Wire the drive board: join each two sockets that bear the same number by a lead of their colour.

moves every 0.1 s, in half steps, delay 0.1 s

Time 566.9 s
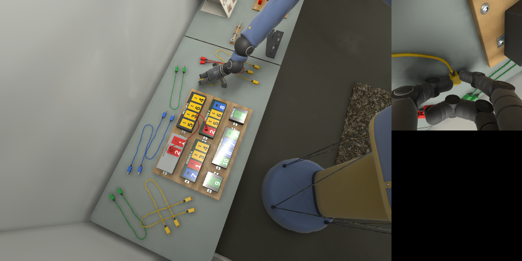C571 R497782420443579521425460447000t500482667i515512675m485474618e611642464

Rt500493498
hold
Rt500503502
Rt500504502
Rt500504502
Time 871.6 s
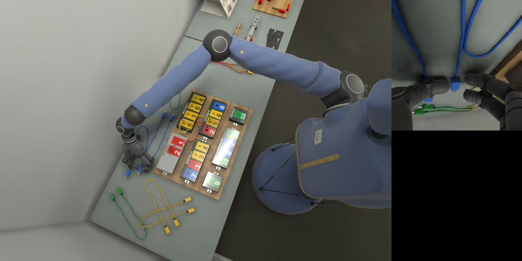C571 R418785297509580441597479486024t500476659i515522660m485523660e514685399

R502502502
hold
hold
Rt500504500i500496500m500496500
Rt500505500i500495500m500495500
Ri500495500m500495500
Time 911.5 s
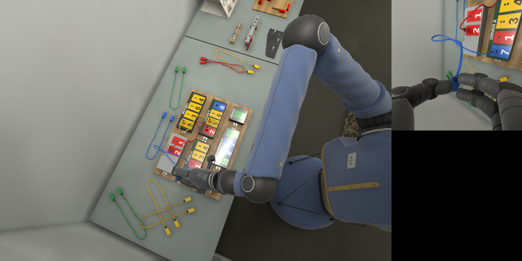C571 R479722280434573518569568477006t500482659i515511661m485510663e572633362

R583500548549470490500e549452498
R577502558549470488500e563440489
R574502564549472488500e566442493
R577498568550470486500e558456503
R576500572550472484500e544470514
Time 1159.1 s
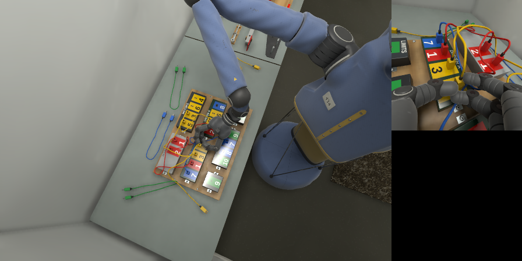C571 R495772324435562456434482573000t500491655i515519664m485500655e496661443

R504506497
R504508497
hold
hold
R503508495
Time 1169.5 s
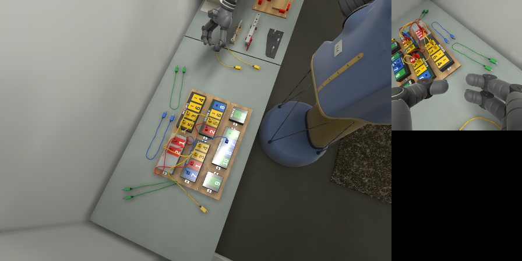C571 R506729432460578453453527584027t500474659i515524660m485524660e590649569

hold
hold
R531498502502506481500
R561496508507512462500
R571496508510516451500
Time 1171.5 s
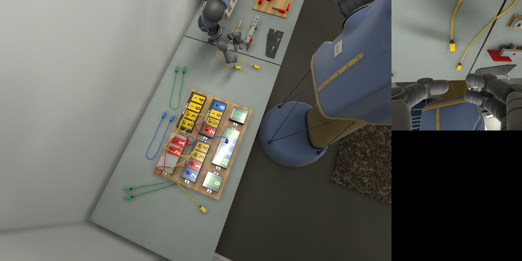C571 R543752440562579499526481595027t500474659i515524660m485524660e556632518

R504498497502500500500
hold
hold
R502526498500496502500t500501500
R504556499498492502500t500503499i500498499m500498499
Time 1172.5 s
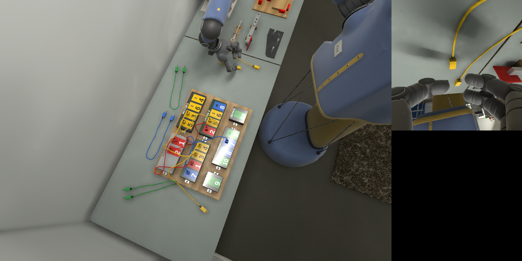C571 R543772440563578506517480596022t500478658i515521659m485522659e547642512

R504532501e489520494
R502516500
R502504498i500501500
hold
hold
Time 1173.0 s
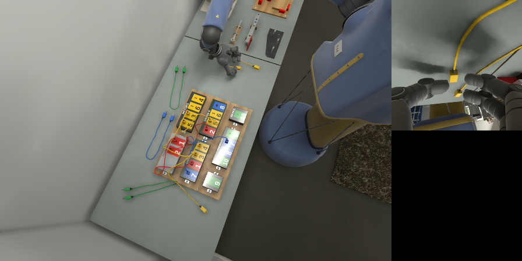C571 R544779441562578507515480597024t500476659i515522660m485522660e545646510

hold
hold
R502496500
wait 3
R510510498
R516522497500502500500
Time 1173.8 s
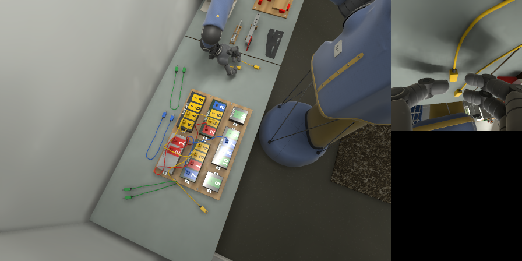C571 R544779441562578507515480597024t500476659i515523660m485522660e545646511

R514524497
R507516496
R505510497
R504508497
R502506498
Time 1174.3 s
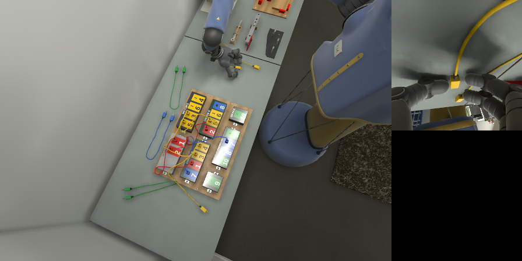C571 R546784441562578506516480597024t500476659i515523660m485522660e544650512

R500506498
hold
hold
R502500500t500505501i500496501m500495500
R502496500
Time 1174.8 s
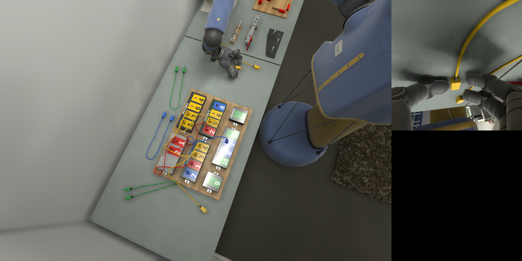C571 R546784441562578506516479597024t500476658i515523659m485522660e544650512

Ri500496501m500495500
Rt500504500i500495501m500495500
Ri500495500m500495500
Rt500503500i500495500m500495500
Rt500503500i500495500m500495500
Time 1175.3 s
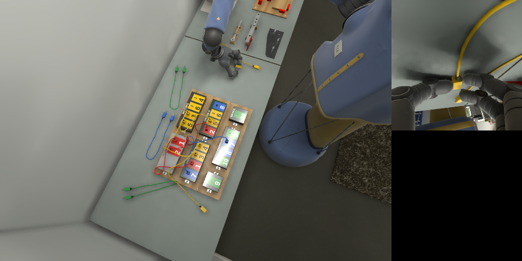C571 R546784441562578506516479597011t500483659i515519660m485514660e544650512

Rt500504499i500495500m500495500
Rt500499499i500499500m500495500
Rt500501498i500498499m500499499
Rt500503497i500496498m500499498
Rt500507496i500494497m500497497
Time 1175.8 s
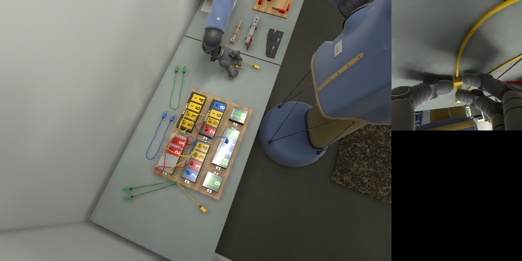C571 R546784441562578506516479597007t500484658i515518660m485509660e544650512

hold
Ri500493498m500497499
R504498497t500510495i500489496m500494497
R504494497t500515491i500484493m500491495
R504490497t500516490i500484492m500491495
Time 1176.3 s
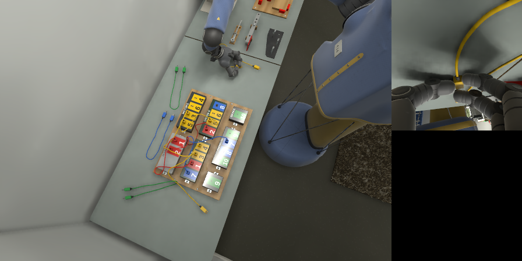C571 R546784441562578506516480597002t500486658i515518660m485504656e544650512

R502488498t500515490i500482491
R502486498t500512493i500484493m500497500
R502482500t500509495i500487494m500500501
R502478500t500507496i500488495m500502501
R502472500
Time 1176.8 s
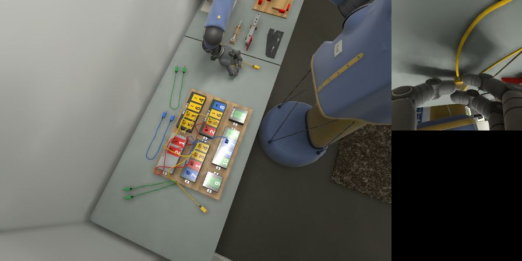C571 R547781441562578506516480597000t500487659i515518661m485501656e545648513

R502466498
R502460498
R504466497500500498500
R504480497
R502494498
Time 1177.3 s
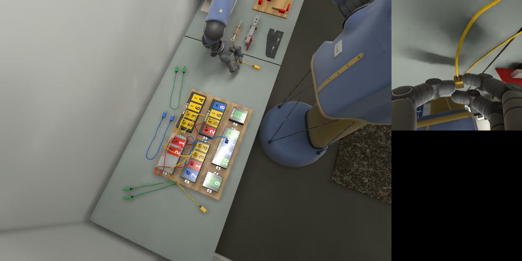C571 R547773441562578506516480597000t500487659i515518661m485502656e548643514

hold
hold
R502518498
R502536498e486522493
R502542498502502502500
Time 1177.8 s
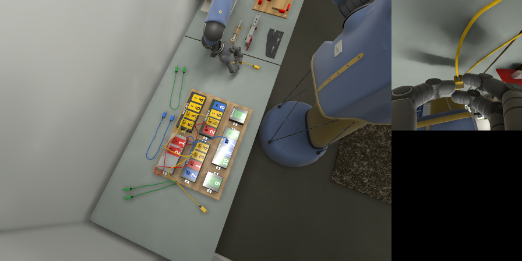C571 R547776441563578506516480597000t500487659i515518661m485502656e547644513

R502534498t500508495i500487494m500499500
R502526500t500507496i500488494
R502516500
R502510498
R502508498
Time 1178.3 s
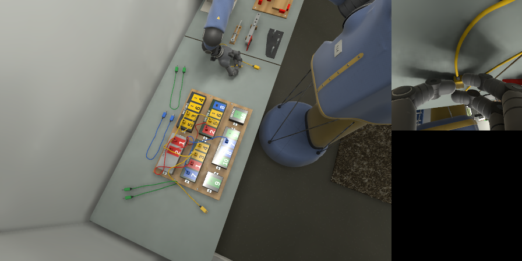C571 R547783441562578506517479596000t500487659i515518661m485502656e544649512

hold
Rt500509495i500486494m500499500
Rt500511494i500485493m500497499
Rt500512493i500483492m500496498
Rt500510494i500487494m500497498
Rt500503498i500495498m500500499
Rt500499500i500501500m500502500
Rt500497500i500502500m500503500
Rt500496500i500504500m500504501
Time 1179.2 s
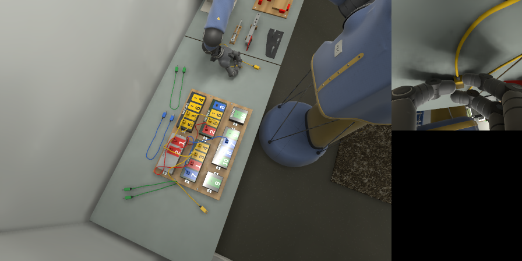C571 R546784441562578506517479596000t500487659i515518660m485501656e544650512

Rt500495500i500505501m500505501
Rt500490500i500511501m500517503
Rt500492500i500512501m500517503
Ri500511500
Rm500507501
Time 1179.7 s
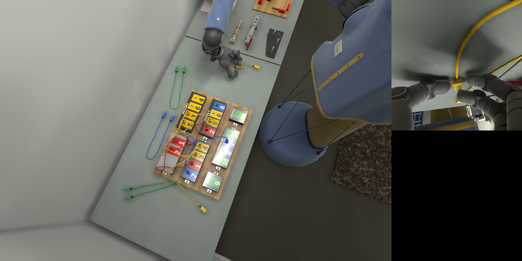C571 R546784441562578506517479596021t500477659i515527661m485515659e544650512

Ri500498500m500503501
Ri500493500
Ri500491500
Rm500501500
Rt500501500i500496500
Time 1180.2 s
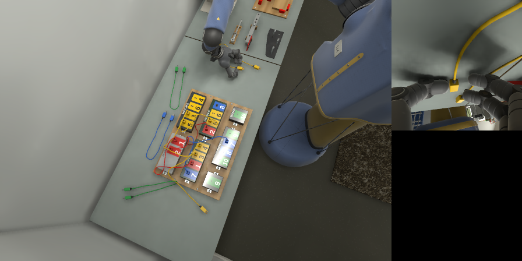C571 R546784441562578506517479596026t500475659i515526660m485522660e544650512

Ri500499500m500500499
Rt500503499i500498499m500498499
R505498493t500500499i500499500m500501500
R508496488498502498500t500499500m500501501
R508498488
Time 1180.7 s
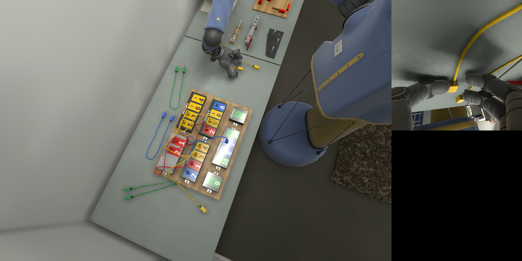C571 R547784440562578506517479596022t500477658i515523660m485521659e544650512

R505502495500502500500
R502504498
R502502498
hold
hold
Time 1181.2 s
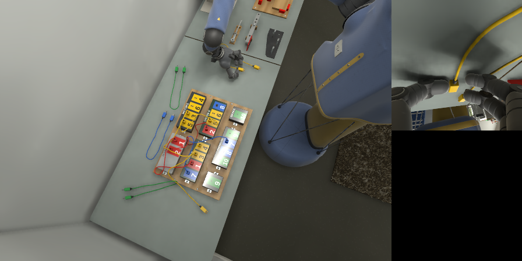C571 R547784439562578505518479596024t500476658i515523659m485523660e544651513

hold
Ri500499501
Rt500500501
hold
hold
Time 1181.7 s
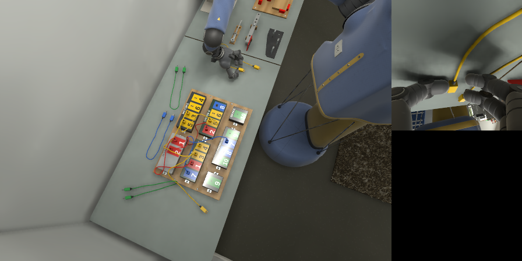C571 R547784439562578505518479596024t500476658i515523660m485523660e544651513

Ri500499501
hold
R502500498t500497500i500501501m500502500
R501496496i500502502
R501494494t500497500i500502501
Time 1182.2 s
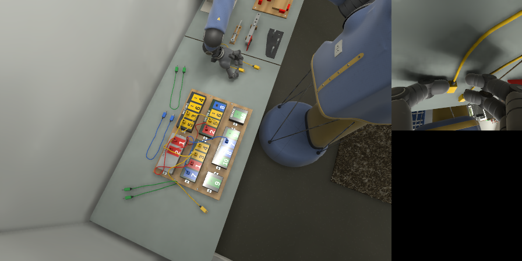C571 R547784439562578505518479596025t500476659i515523660m485523660e544651513

R501494494i500502501
Ri500501500
Ri500500499
hold
Rt500501500
hold
R503498495500510500500
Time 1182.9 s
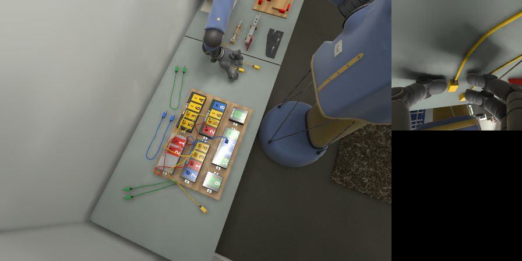C571 R547784438563578505518480596029t500473659i515525660m485524660e544651512

R509498492500528500500
R513498491500532500500
R515500495500520500500
R513500491
R509504492500502500500
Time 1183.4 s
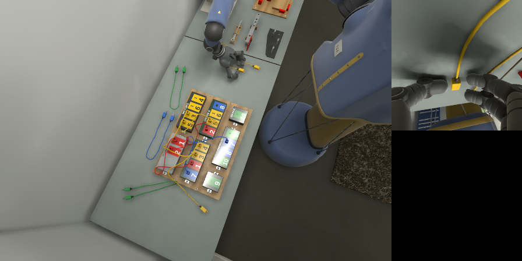C571 R549784437562578494534479592028t500474659i515525660m485525660e547656523

R505504497
hold
R502502502t500499500
R502502500
hold
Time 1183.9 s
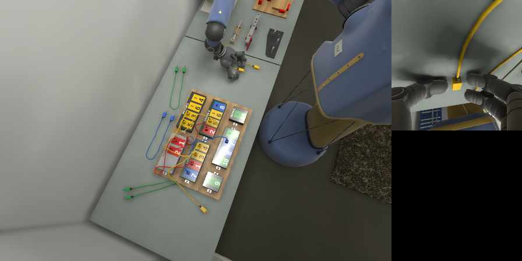C571 R550784436562578494535480591028t500474658i515524660m485525660e547657524

Rt500504501i500496501m500495500
R502498498
R502496498t500504501m500495500
Rt500504500i500495500m500494500
Ri500495500m500495500
Rt500503500i500495500m500495500
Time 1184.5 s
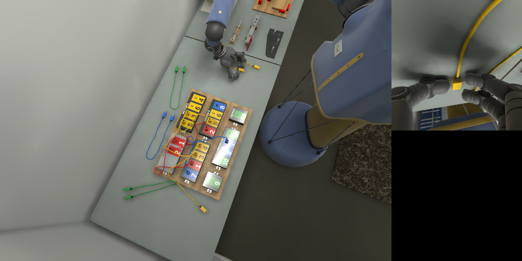C571 R550784436562578494535479591019t500478659i515521660m485519660e547657524

Rt500503500i500495500m500494500
R502498498t500504500i500495500m500495500
Rt500504500i500495500m500494500
Rt500504500i500495500m500494500
Rt500504500i500495500
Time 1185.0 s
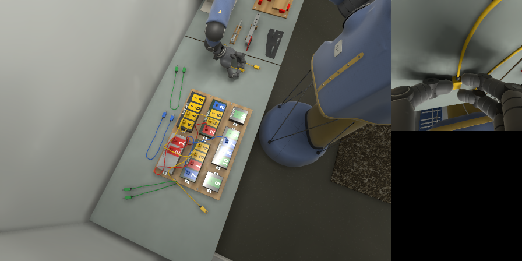C571 R550784436562578494535479591008t500483659i515516660m485511661e547657524

Rt500501499i500498499m500499499
Rt500503497i500496498m500499498
Rt500506495i500494496m500497497
Rt500508495i500492496m500495497
R504496499t500513492i500488494m500492495
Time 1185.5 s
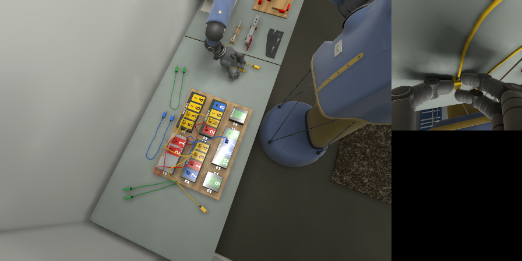C571 R550784436562578494535479591004t500485659i515516660m485507659e547657524

R504494499t500516489i500484491m500490494
R502490498m500493495
R502486498t500512493i500482491m500496499
R502484498t500508496i500484492m500499501
R502482498t500507497i500487495m500501502
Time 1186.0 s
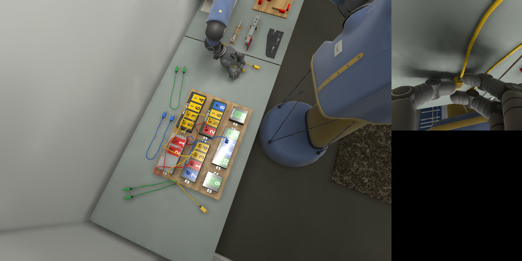C571 R550782436562578494535479591000t500488657i515518662m485500655e548656524

R502476498i500487494m500500501
R502470500e508480500
R504464499e510476500
R502460498e511474502
R502470498
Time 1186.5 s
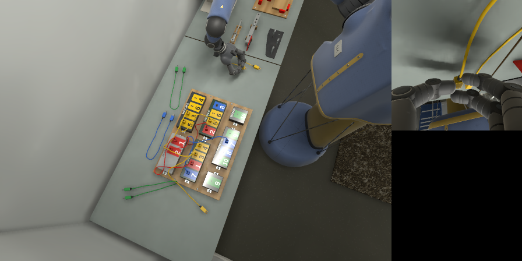C571 R550776436562578494535480591000t500487658i515517662m485501657e550652525

R502486498
hold
hold
R474478483493496506500
R448458468487490515500
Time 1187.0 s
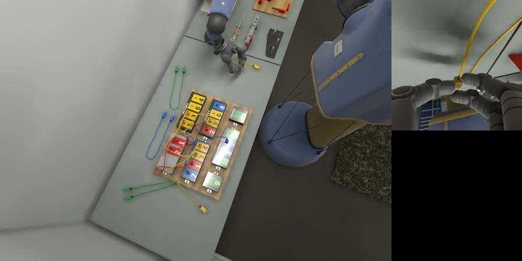C571 R550773436562578494535479591000t500487658i515517662m485501657e551649525

R432444459477484527500
R432444457469478537500t500510494i500486493m500498499
R435446460466472542500
R441454463466470544500t500511493i500485492m500497498e534476536
R447460462469472547500t500513492i500483491m500496498e534482538
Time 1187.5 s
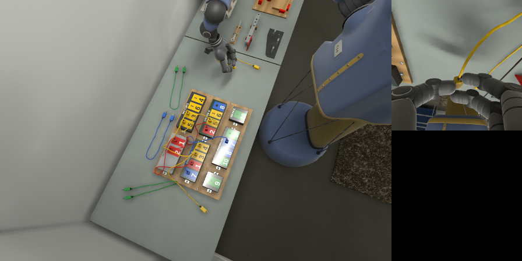C571 R533761427544588484521507598000t500487658i515517663m485500657e555641527

R450466463471472549500t500514491i500481490m500494497e535488542
R452470463473470548500t500516490i500479489m500493496e530498539
R454474463475470550500t500518488i500477487m500492495
R453478461478470551500
R455482458482470553500t500518488m500492495
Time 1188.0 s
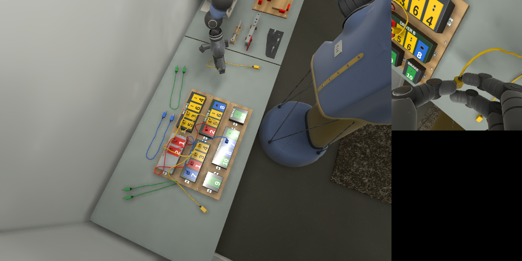C571 R519753416513594468485534593000t500488658i515518663m485499657e563638535

R454486456485470554500
R456490454485470556500e507520523
R455496452487472556500e500524518
R455502450489474555500e492532512
R452510446493474557500
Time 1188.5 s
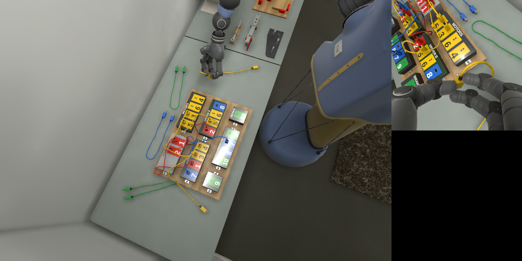C571 R506750405481587454446530579000t500489658i515518664m485499657e564640539

R452516443496476558500
R448522435496478560500
R447530431498478560500e455570481
R452538434500484549500
R459540441499490535500
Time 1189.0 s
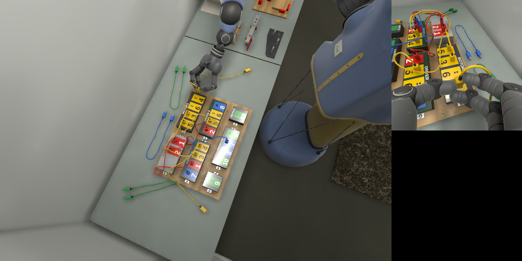C571 R491755389454568443422499563000t500489658i515518664m485499657e556651535

R472536453500496518500
R483528467
R494514481498500502500
Rt500515490i500478488m500494496
R502498498t500512493i500481491m500496498
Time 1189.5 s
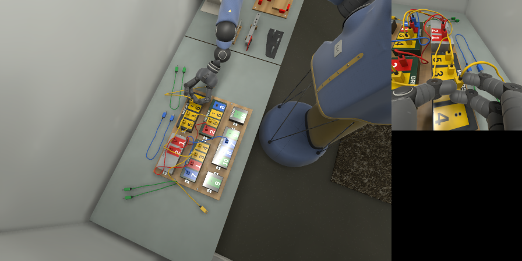C571 R484763378446560441420487559000t500489658i515518664m485499657e548661527

Rt500509495i500484492m500499499
hold
hold
hold
R504504499
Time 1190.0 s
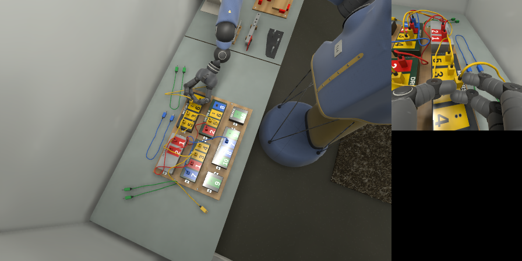C571 R484763378446560441420487559000t500488659i515518664m485500657e548661527

R504508499
R504510497
R504510497502500500500
R505512497
R505510497
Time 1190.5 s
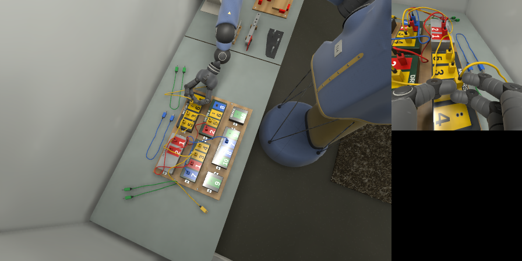C571 R484765378446560441420487559000t500488659i515518664m485500657e547663527

hold
hold
hold
R502498498500504500500
R501500496e496496491
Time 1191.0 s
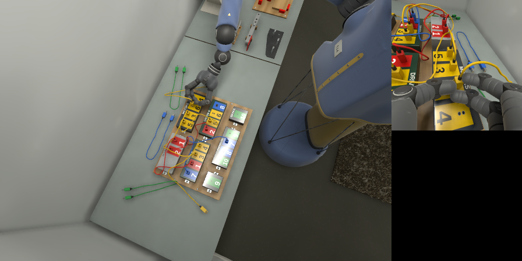C571 R485767378446560441421487559000t500488659i515518664m485500657e547664526

R499502496502504502500e496496493
R499502496
hold
R500500498500500500500
R500502498
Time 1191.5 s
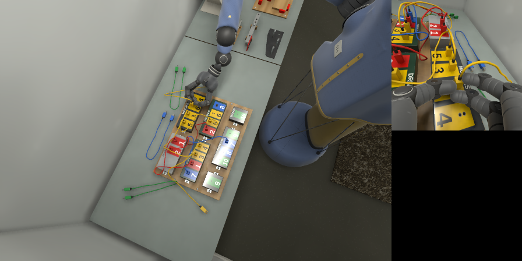C571 R484768378444560443422486561000t500488659i515518664m485500657e546663524

hold
hold
hold
R502500500
hold
R502502500
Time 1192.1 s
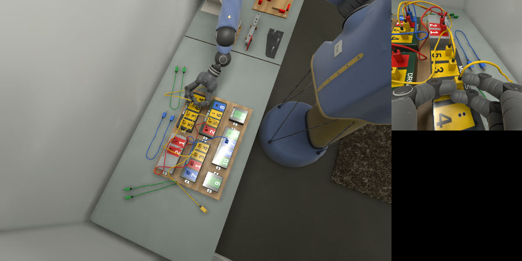C571 R484768378444560443422486561000t500488659i515518664m485500657e546664524

R504502497t500510494i500484492m500497499
hold
R502502498t500512493i500482491m500496498
Rt500514491i500481490m500495497
Rt500516490i500479489m500493496
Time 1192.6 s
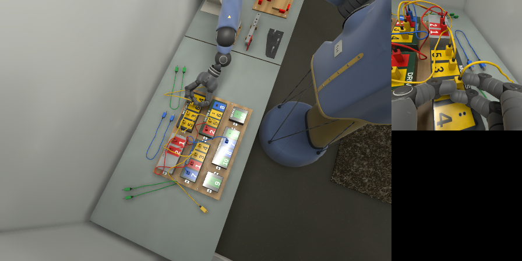C571 R484768378444560443422486561000t500488659i515518664m485499657e546664524

Rt500518488i500477487m500491494
R502502498t500519487i500476486
R502504498
R502506500
R502506500
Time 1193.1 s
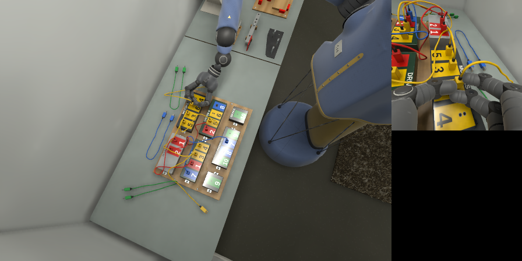C571 R484768378444560443422486561000t500489659i515518664m485499657e546664524

hold
hold
R500510498500502498500
R500510498500504498500
R500510498500504498500
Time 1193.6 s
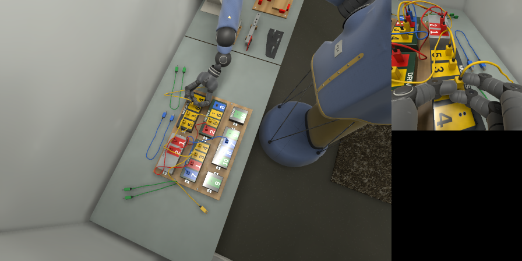C571 R484769378444560443422486561000t500489659i515518664m485499657e545664524

R502504498
R502504498
R500504498
hold
hold
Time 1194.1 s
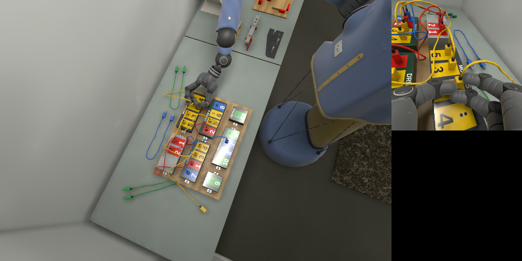C571 R484769377444560443423487563000t500489659i515518664m485499657e545665524

R500504500
hold
hold
R502504500
hold
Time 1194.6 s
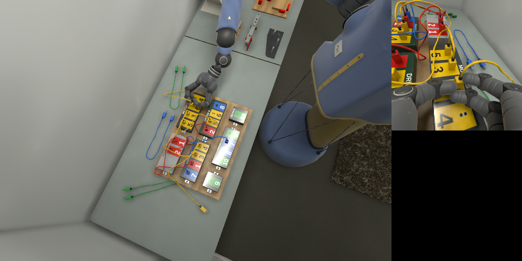C571 R484769377444560443423487563000t500489659i515518664m485498657e545665524

hold
R502504498
hold
hold
R500504498
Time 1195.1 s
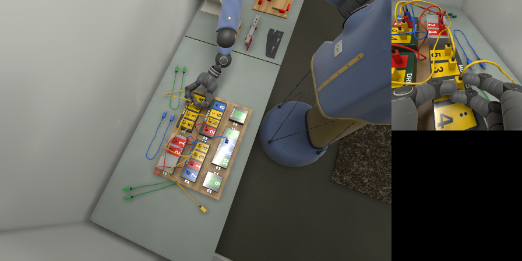C571 R484769377444560443423487563000t500489659i515518664m485499657e545665524

hold
hold
R502504500
hold
hold
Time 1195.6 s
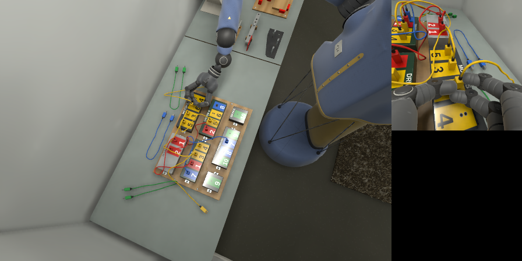C571 R484769377444560443423487563000t500489659i515518664m485499657e545665524

hold
hold
R502508500
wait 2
R500508498
R500510498
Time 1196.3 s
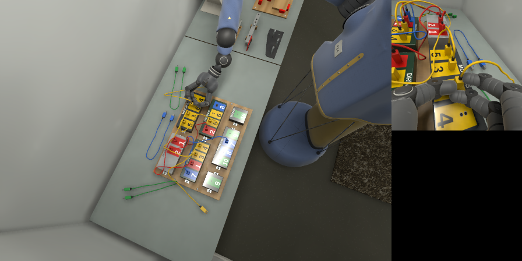C571 R484769378443560443423487563000t500489659i515518664m485498657e545665524

R502512500
R502512500
hold
hold
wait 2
R502512498507502496500
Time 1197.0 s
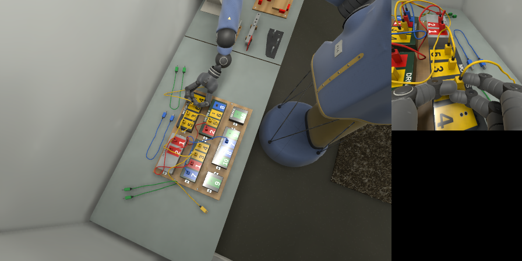C571 R484770377443560443423487563000t500489658i515518664m485498657e545666524

R502514498511504496500
R502514498513506495500
R502512500514506497500
R502510500512504498500
hold
